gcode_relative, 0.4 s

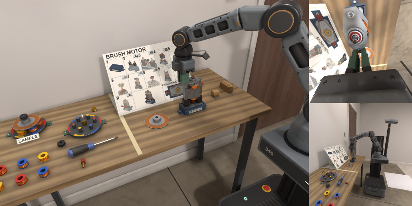R 352 -411 174, -1 1 -100, -1 100 1, 9. Base. Camera 777 345 634, -29 -78 -56, -92 39 -6

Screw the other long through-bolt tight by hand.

G91 G1 X-0.7 Y-5.0 Z0.2 A-0.4 B0.3 C-25.0 S0.3
